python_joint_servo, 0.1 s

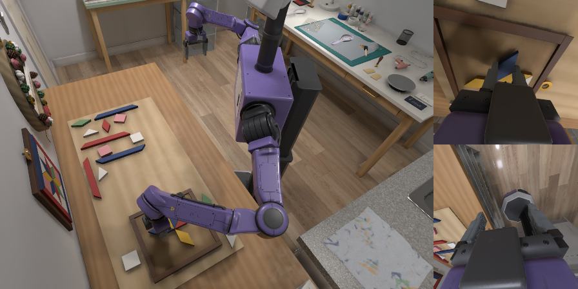R joints 143 104 58 132 36 146 -144, 330 -390 187, 0 0 -100, -88 -47 0, 94. L joints 147 107 32 111 -67 -114 80, 384 491 42, -1 0 -100, 52 -85 0, 33. Torso joints 750. Base. Camera 247 828 934, -4 -64 -77, -100 -2 7
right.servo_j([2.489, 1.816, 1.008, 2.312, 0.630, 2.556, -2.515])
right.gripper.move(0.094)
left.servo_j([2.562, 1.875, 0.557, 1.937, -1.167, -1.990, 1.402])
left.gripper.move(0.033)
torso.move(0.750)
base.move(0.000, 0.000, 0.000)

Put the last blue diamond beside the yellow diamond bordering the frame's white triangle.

left.servo_j([2.560, 1.887, 0.559, 1.946, -1.183, -1.987, 1.393])
left.gripper.move(0.048)
